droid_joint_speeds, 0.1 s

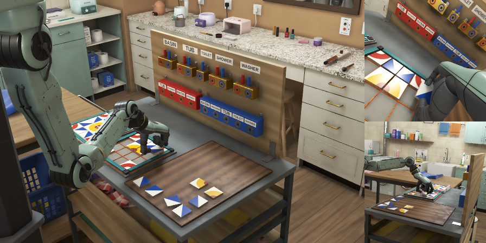R joints -7 7 95 -18 -68 30, 634 26 43, 3 1 -100, 93 -36 3, 25, tips 22 25 129, 22 86 131, 8 53 77, -13 51 68. Torso joints 767. Base. Camera -563 -786 893, 78 44 -45, 48 -88 -4

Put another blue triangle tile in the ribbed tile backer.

[-0.49, 0.06, -0.08, -0.21, -0.06, 0.36, 0.91, 0.000, 0.000, 0.000, 0.000, 0.000, 0.000, 0.000, 0.000, 0.000, 0.000, 0.000, 0.000, 0.000, 0.000, 0.000, 0.00]
